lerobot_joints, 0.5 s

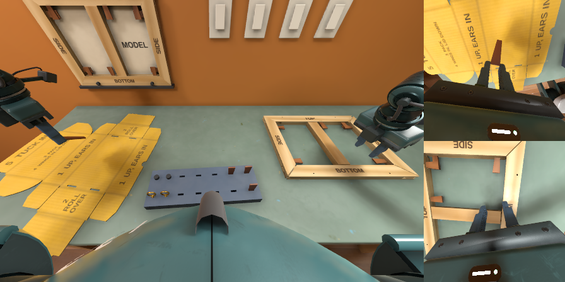R joints 111 84 -109 114 -108 96 103, 387 -475 885, 9 -34 -94, -96 -27 1, 34. L joints 130 82 -118 107 -81 99 -6, 381 428 936, 0 0 -100, -50 -87 0, 19. Torso joints 288. Base. Head 0 47. Camera 109 0 1216, 68 0 -73, 0 -100 0
{"right_j1.pos": 111.1, "right_j2.pos": 84.4, "right_j3.pos": -109.3, "right_j4.pos": 114.4, "right_j5.pos": -107.5, "right_j6.pos": 95.9, "right_j7.pos": 102.8, "right_grip.pos": 31, "left_j1.pos": 129.6, "left_j2.pos": 81.6, "left_j3.pos": -118.5, "left_j4.pos": 106.8, "left_j5.pos": -81.5, "left_j6.pos": 98.9, "left_j7.pos": -5.6, "left_grip.pos": 18, "t1.pos": 288.2, "forward.pos": 0.0, "left.pos": 0.0, "turn_left.pos": 0.0, "pan.pos": 0.0, "tilt.pos": 47.1}

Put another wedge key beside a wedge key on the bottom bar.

{"right_j1.pos": 112.0, "right_j2.pos": 74.2, "right_j3.pos": -109.2, "right_j4.pos": 117.5, "right_j5.pos": -80.3, "right_j6.pos": 89.7, "right_j7.pos": 89.2, "right_grip.pos": 31, "left_j1.pos": 129.6, "left_j2.pos": 81.7, "left_j3.pos": -118.5, "left_j4.pos": 106.9, "left_j5.pos": -81.5, "left_j6.pos": 98.8, "left_j7.pos": -5.6, "left_grip.pos": 0, "t1.pos": 289.2, "forward.pos": 0.0, "left.pos": 0.0, "turn_left.pos": 0.0, "pan.pos": 0.0, "tilt.pos": 47.0}
